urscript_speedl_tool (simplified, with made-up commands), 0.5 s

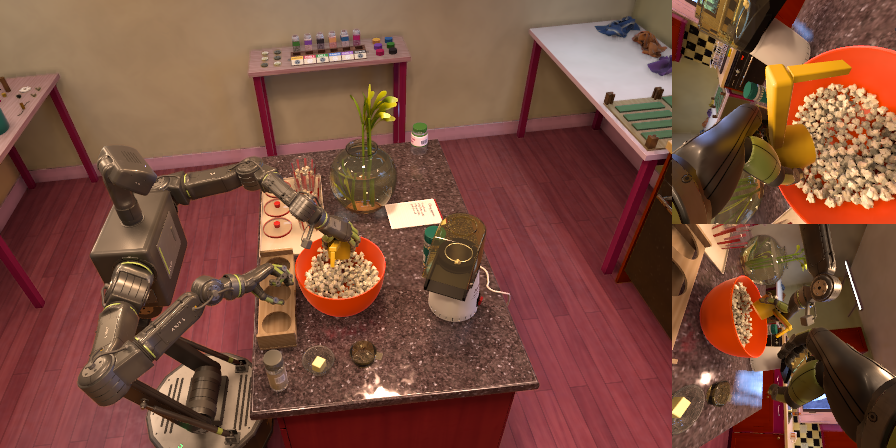R -216 1068 937, 71 70 -5, 32 -25 91, 42, tips 15 19 124, 24 75 125, 6 76 125, -10 40 66, -21 39 59. L -71 1158 1192, -6 95 31, -99 -9 7, 68, tips 17 -7 125, 21 -89 126, 4 -90 126, -13 -90 121, -28 -85 109. Base. Camera 2267, -5 66 75, 100 7 0

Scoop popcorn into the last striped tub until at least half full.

right: speedl(in_tool([0.000, 0.000, 0.000, 0.00, 0.00, 0.00]), a=5)
right: rq_move(143)
right: set_thumb([0.000, 0.000, 0.000])
right: set_index([0.000, 0.000, 0.000])
right: set_middle([0.000, 0.000, 0.000])
right: set_ring([0.000, 0.000, 0.000])
right: set_little([0.000, 0.000, 0.000])
left: speedl(in_tool([-0.098, 0.040, -0.008, 0.03, -0.50, 0.05]), a=5)
left: rq_move(115)
left: set_thumb([0.000, 0.000, 0.000])
left: set_index([0.000, 0.000, 0.000])
left: set_middle([0.000, 0.000, 0.000])
left: set_ring([0.000, 0.000, 0.000])
left: set_little([0.000, 0.000, 0.000])
set_base([0.000, 0.000, 0.000])
